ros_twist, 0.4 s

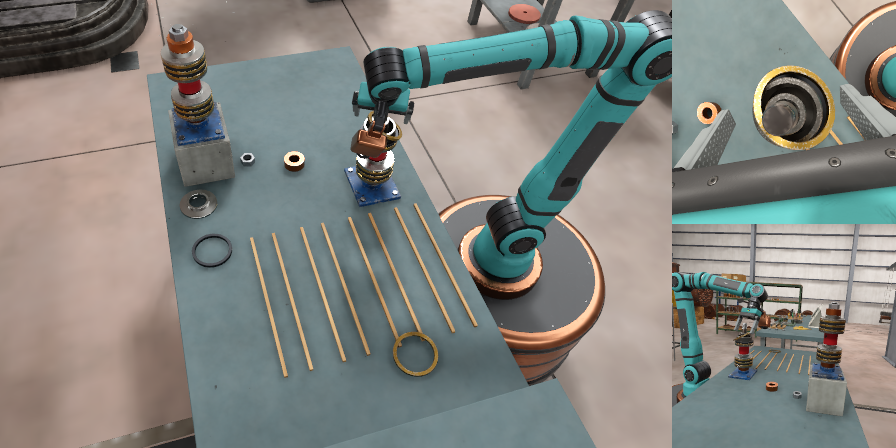R 445 -182 249, -21 -42 -88, -88 47 -1, 110. Camera 890 746 1111, -22 -58 -79, -95 30 4

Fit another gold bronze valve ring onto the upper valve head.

twist: {linear: {x: -0.005, y: -0.003, z: 0.001}, angular: {x: 0.04, y: -0.08, z: -0.69}}
gripper: {position: 0.110}
